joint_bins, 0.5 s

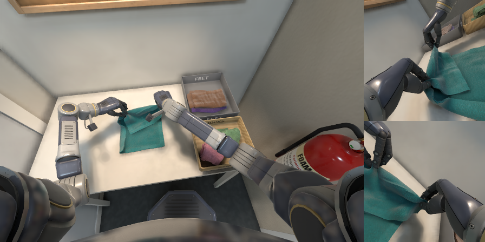R joints -4 35 -52 66 -6 -37 40, 588 120 892, 33 17 -93, 83 43 37, 3, tips 16 39 125, 21 58 126, 4 55 126, -13 49 122, -28 51 109. L joints 55 31 -37 63 76 -74 -80, 542 298 882, 24 -28 -93, -62 69 -37, 2, tips 18 -36 125, 22 -52 126, 4 -54 126, -13 -47 121, -28 -49 109. Torso joints 661. Base. Head 0 58. Camera 103 2 1507, 53 0 -85, 0 -100 0

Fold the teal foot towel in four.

119 136 133 102 125 143 136 0 128 128 128 128 128 128 128 128 128 128 128 128 128 128 128 116 135 131 106 133 142 119 0 128 128 128 128 128 128 128 128 128 128 128 128 128 128 128 128 128 128 128 128 128
